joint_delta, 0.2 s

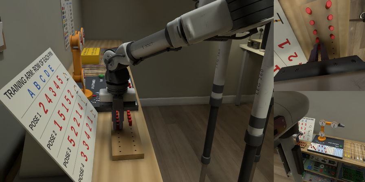R joints -80 104 111 127 91 64 46, 594 137 37, 1 -1 -100, -100 0 -1, 10. Torso joints 660. Camera 610 815 430, -11 -92 -37, -99 11 1

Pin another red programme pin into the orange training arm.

R492517476508474510506490
